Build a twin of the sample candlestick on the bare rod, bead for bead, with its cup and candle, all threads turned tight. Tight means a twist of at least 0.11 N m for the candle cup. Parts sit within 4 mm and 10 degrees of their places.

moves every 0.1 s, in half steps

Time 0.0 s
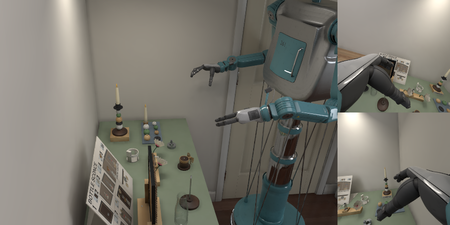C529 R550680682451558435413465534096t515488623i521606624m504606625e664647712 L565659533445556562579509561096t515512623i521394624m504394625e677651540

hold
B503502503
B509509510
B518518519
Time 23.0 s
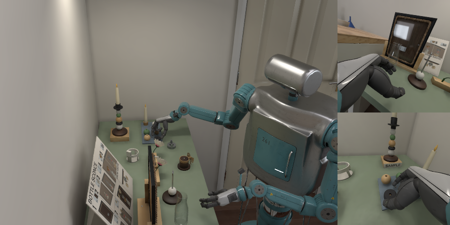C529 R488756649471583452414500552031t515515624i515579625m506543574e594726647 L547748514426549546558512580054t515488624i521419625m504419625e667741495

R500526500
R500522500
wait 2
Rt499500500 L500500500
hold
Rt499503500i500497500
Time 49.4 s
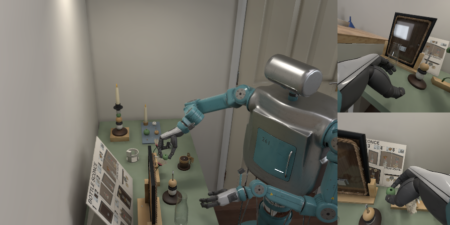C529 R503716543489585449402499520012t515528624i515565625m507545563e538703630 L547748514426549546558512580054t515488624i521419625m504419625e667741495

R544510425e490536418
R535514447t501510498i501491498
R520512472
hold
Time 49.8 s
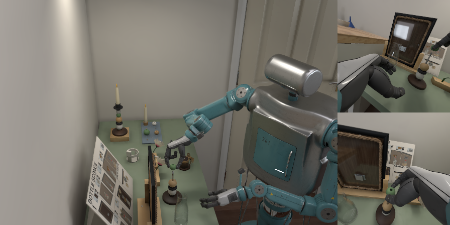C529 R510718531489585449402499519012t515528624i515565625m507545563e537710617 L547748514426549546558512580054t515488624i521419625m504419625e667740495

hold
Rt500508498i501492498
Rt500507498
Rt500506499i501493499
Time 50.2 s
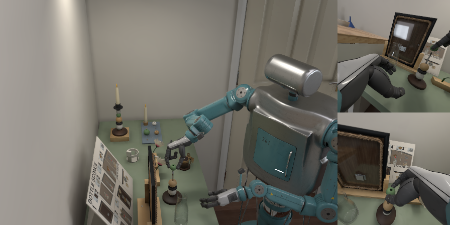C529 R510719531489585449402499519012t515528624i515565625m507545563e537710617 L547748514426549546558512580054t515488624i521419625m504419625e667740495

Ri501494499e496494505
Rt500506499m500500501e489480511
Rt500505499i500495499e484470513
Rt500503499i500497499m500500502e485474511
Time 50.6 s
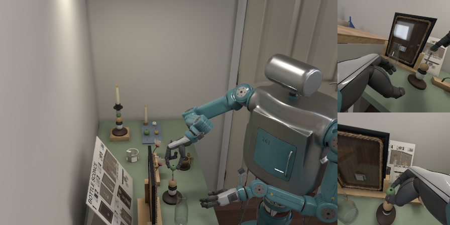C529 R510719531489585449402499519012t515528624i515566625m507545563e535706618 L547748514426549546558512580054t515488624i521419625m504419625e667740495

Rt500502499i500498499m500499503
Rt500501499m500499504
Rt500503499i501497499m500499504
Rt500507499i501493499m500500502
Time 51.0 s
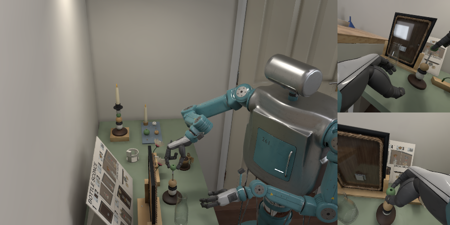C529 R510719531489585449402499519013t515527624i515566625m507543567e534704619 L547748514426549546558512580054t515488624i521419625m504419625e667740495

Rt501512497i502488497m500501500
R498502499t501517496i502483495m500501498
R498506499t501514496i502486495m500500497
R498510499t501512497i502488497m500500497
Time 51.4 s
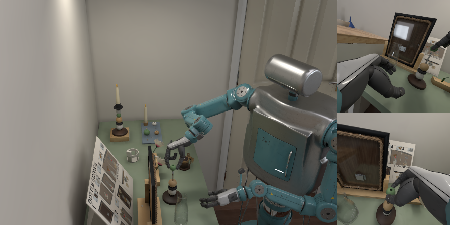C529 R510719531489585449402499519011t515528624i515565625m507544567e534705619 L547748514426549546558512580054t515488624i521419625m504419625e667740495

R501514498t501510497i502490497m500500497
R500518500t501509498i501491498m500501498
R500526500i501491498
R500534500t501508498
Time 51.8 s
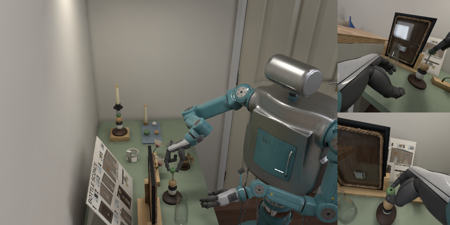C529 R510723531489585449402499519012t515528624i515565625m507545563e535706620 L547748514426549546558512580054t515488624i521419625m504419625e667740495

R502546501i501492498
R500550500t501507498i501493498
R500540500t500506499
R500524500i500494499
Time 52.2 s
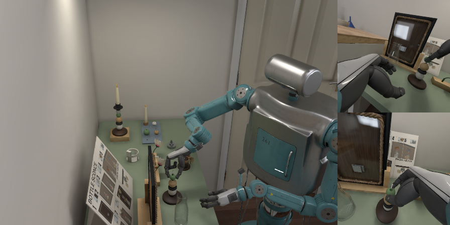C529 R510733531489585449402499519012t515528624i516565625m507545563e538709622 L547748514426549546558512580054t515488624i521419625m504419625e667740495

Rt501508498i501493498
Rt501508498
Rt501507499i501494499
Rt500507499
Rt500505499i500495499
R500502500500498500500t500501499i500499499
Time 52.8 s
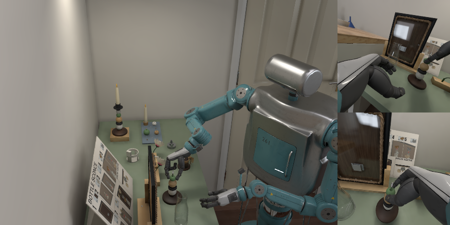C529 R510734531489585449402499519012t515528624i515566625m507545563e538710622 L547748514426549546558512580054t515488624i521419625m504419625e667740495

Rt500499500i500500499
R500500500500498500500t500499500i500501500
R501490509t500498500i500502500
R498470532t500497500i500503500e492470531
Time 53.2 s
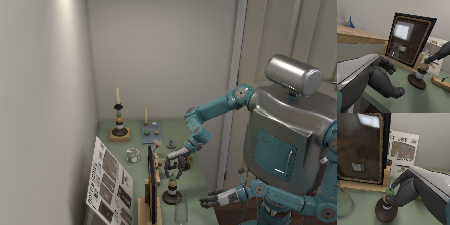C529 R510732532490585449402499518015t515526624i515567625m507545563e538709623 L547748514426549546558512580054t515488624i521419625m504419625e667740495

R492454557t500493500i500507500m500499503
R483450579t500491500i500509500m500499506
R478460595500502500500i500508500
R474468602503512499500m500500506
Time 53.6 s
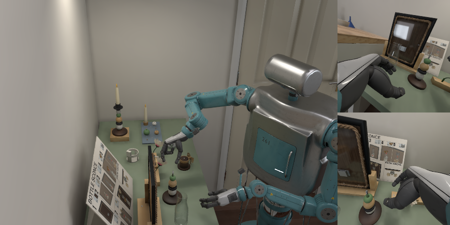C529 R506723550489585449402499520028t515517624i515577625m507544569e539695640 L547748514426549546559512580054t515488624i521419625m504419625e667740495

R473478603505524498500m500500505
R471486603508538497500m500500504
R471492603508546497500
R470496604510550496500m500500502
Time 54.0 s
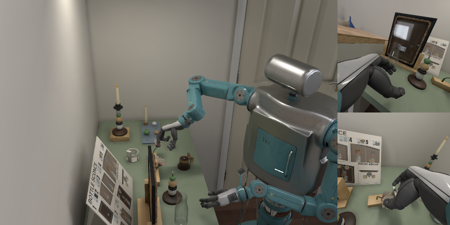C529 R499720573477588458412499547029t515516624i515578625m507544573e542677653 L547748514426549546559512580054t515488624i521419625m504419625e667740495

R472500605510552496500
R472504605509552495500
R474508606507552492500
R475510604508550490500
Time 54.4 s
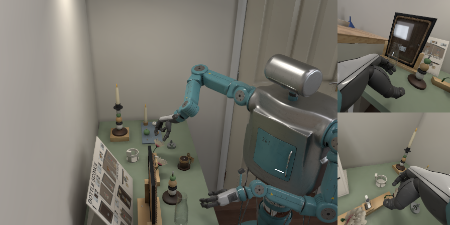C529 R493721596468591474436500577029t515516624i515578625m507544575e545663656 L547748514426549546558512580054t515488624i521419625m504419625e667740495

R475512604508550490500
R475516604507548492500e510472506
R476518605505540493500e516466509
R478520606502526494500
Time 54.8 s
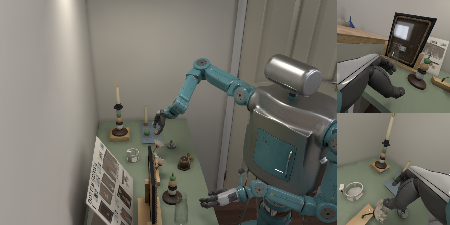C529 R488725619468594488463500593029t515516624i515578625m507544575e548655658 L547748514426549546559512580054t515488624i521419625m504419625e667741495

R480522606502516496500
R483524605
R483526605
R485528606
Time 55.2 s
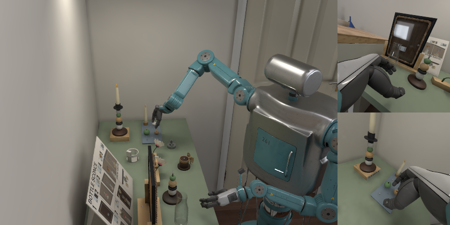C529 R484731643469594490468500595029t515516624i515578625m507544575e553644659 L547748514426549546559512580054t515488624i521419625m504419625e667741495

R488530608
R489534606
R490536604
R492542603
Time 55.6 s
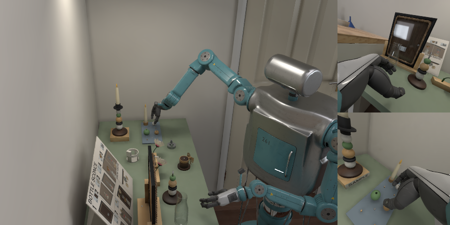C529 R481738666469594489467500595029t515516624i515578625m507544575e555642660 L547748514426549546559512580054t515488624i521419625m504419625e667741495

R496544600
R499548597
R500550589
R501546565
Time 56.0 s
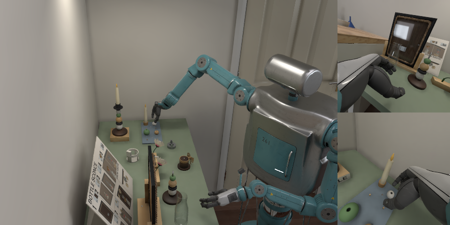C529 R481749686469594489467500594029t515516624i515578625m507544575e553649661 L547748514426549546559512580054t515488624i521419625m504419625e667741495

R502536538
R502518516
hold
R500500500
hold
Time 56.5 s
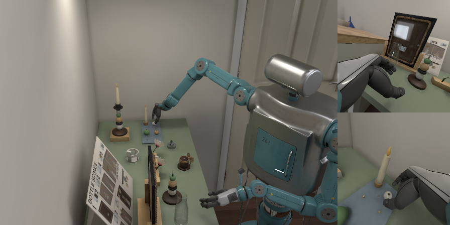C529 R481752689469594490467499595029t515516624i515578625m507544575e552654661 L547748514426549546558512580054t515488624i521419625m504419625e667741495

R498504499t500504500i500497500
R499518497t500509500i500491500
R499528497t500512500i500489500
R500528500t500501500i500499500
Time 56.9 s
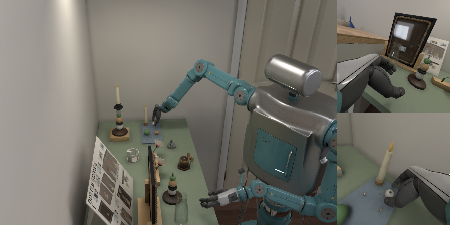C529 R481756689469594490467499595018t515523624i515570625m507544575e551656661 L547748514426549546558512580054t515488624i521419625m504419625e667741495

R500522500t501507499i501494499m500500498
Rt500501500i500498500m499500500
Rt500503500
Rt500499500i500501500
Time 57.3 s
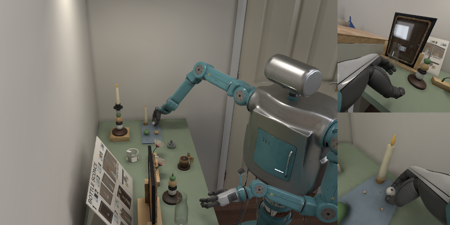C529 R481758689469594490467499595014t516526624i515568625m506544574e550659660 L547748514426549546558512580054t515488624i521419625m504419625e667741495

R500498500t500509498i501491498m500500498
R500490500t501517495i502483495m500500497
R501478492t502521494i503480494
R503462471t502520494m500500497
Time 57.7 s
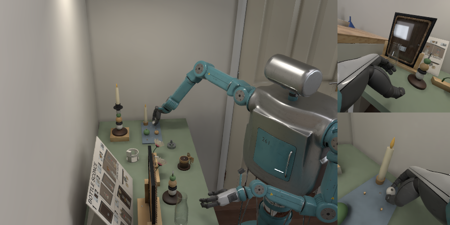C529 R481756688469594490468499595010t515529624i516565625m506544572e551657661 L547748514426549546558512580054t515488624i521419625m504419625e667741495

R507448447m500500497
R511446425500498500500t502518494m500500497
R513448410500494500500t501517495i501484495m500500497
R512452403500486500500t502516495i501485495m500500497
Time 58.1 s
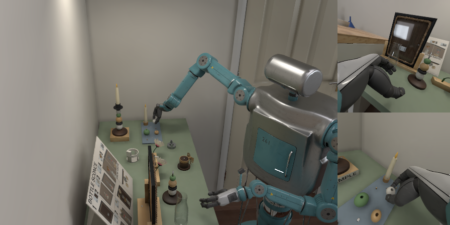C529 R484745673468594490466499594010t516529624i517565625m506544568e555646661 L547748514426549546558512580054t515488624i521419625m504419625e667741495

R512454401500476500500t502515496i501485496m500500497
R514456402498470499500t501514496i501487496m500500497
R514460402498468499500t501513496m500500497e512464492
R515462400500468500500t501511497i502488497m500501498
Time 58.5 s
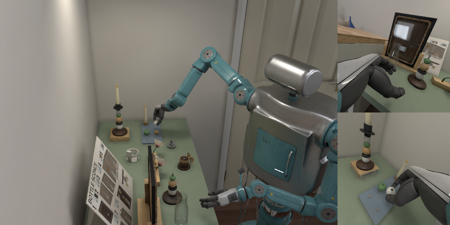C529 R487735651471594484448499585010t516529624i515566625m506544564e558638660 L547748514426549546558512580054t515488624i521419625m504419625e667741495

R515464400500468500500i502489497
R513466399498466499500t501510497
R516468398498466499500i501490497
R516470397498468499500
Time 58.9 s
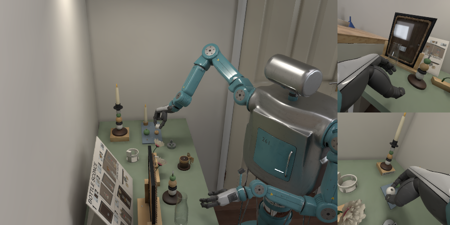C529 R490729632475594478431499572011t516529624i516566625m506545563e559635659 L547748514426549546558512580054t515488624i521419625m504419625e667741495

R516472397498468499500
R516474397498468499500t501513497i502487497
R516476397500468500500t501514496i502486496e480508492
R516478397500466500500t501515496
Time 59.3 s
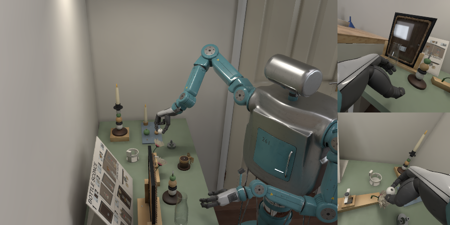C529 R494722606482594472414499551011t516529624i516566625m506545563e556636658 L547748514426549546558512580054t515488624i521419625m504419625e667741495

R517480395498466499500t500514496
R517482395497468501500t500513497i501487497
R517486401497470501500t501512497i501488497
R516490420500476500500t501511497i501489497
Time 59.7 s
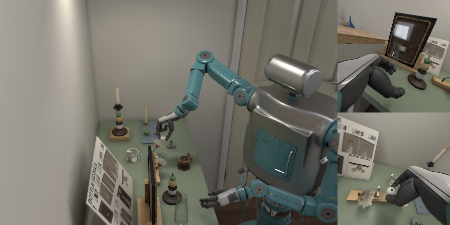C529 R498718584489594468404499529011t515529624i515566625m506545563e549646656 L547748514426549546558512580054t515488624i521419625m504419625e667741495

R512492438500480500500t501510497i501490497
R510494444498482499500t501508498i501492498
R508496445498484499500t501507498i501493498
R510496439500484500500t500507499e480678464
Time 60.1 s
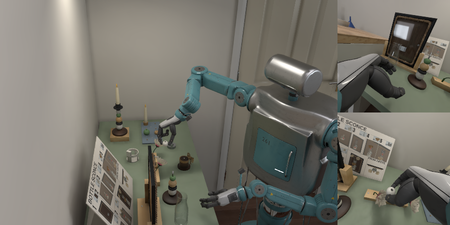C529 R501716571494594467401499515011t516529624i515566625m506545563e544670655 L547748514426549546558512580054t515488624i521419625m504419625e667741495

R514496430500480500500e477636441
R516496418499480502500t500508498i501492498
R519500406500488500500
R521502396500494500500i501493498
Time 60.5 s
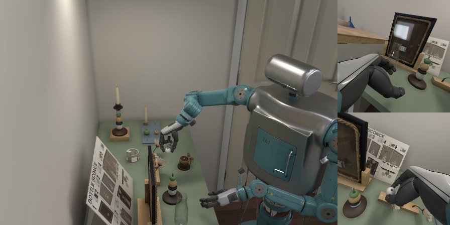C529 R504716554498594467400499503012t515528624i515566625m506545563e538695638 L547748514426549546558512580054t515488624i521419625m504419625e667740495

R525506391
R526510400
R519512421t501510498i502490498
R512512449t501511497i502489497
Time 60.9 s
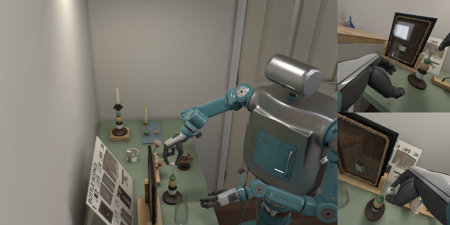C529 R509717533498594467400499502011t516529624i515566625m506545563e533705614 L547748514426549546558512580054t515488624i521419625m504419625e667740495

R505508476
Rt500510497
Ri501490498
hold
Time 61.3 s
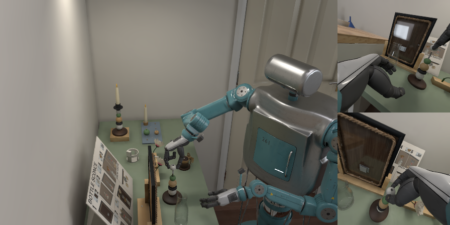C529 R510718530498594467400499502011t515529624i516566625m506545563e534706611 L547748514426549546558512580054t515488624i521419625m504419625e667740495

hold
Rt501509498i501491497
R500500500500498500500t501507499i501492498e485474515
Re472446525
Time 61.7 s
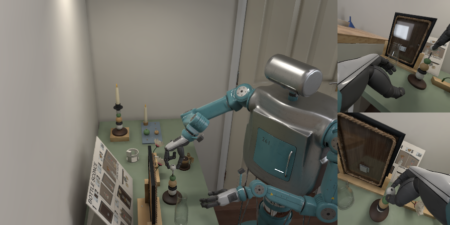C529 R510719530498594467400499502012t515528624i515566625m506545563e532704613 L547748514426549546558512580054t515488624i521419625m504419625e667741495

Re472434525
Ri501493498e474434522
Rt500506498i501494498e478434517
Ri501494499e481436514
